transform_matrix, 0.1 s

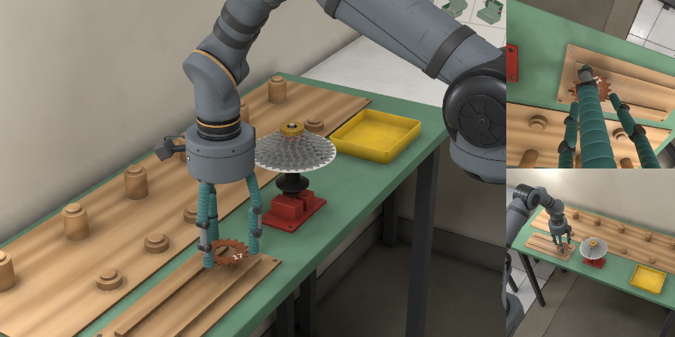R 621 24 40, 0 0 -100, -86 51 0, 72. Base. Camera -37 899 775, 50 -72 -48, -83 -55 -3
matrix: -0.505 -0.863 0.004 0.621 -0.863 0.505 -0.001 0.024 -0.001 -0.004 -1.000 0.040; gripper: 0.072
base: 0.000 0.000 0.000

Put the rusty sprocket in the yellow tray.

matrix: -0.504 -0.863 0.002 0.621 -0.863 0.504 0.000 0.024 -0.001 -0.001 -1.000 0.083; gripper: 0.067
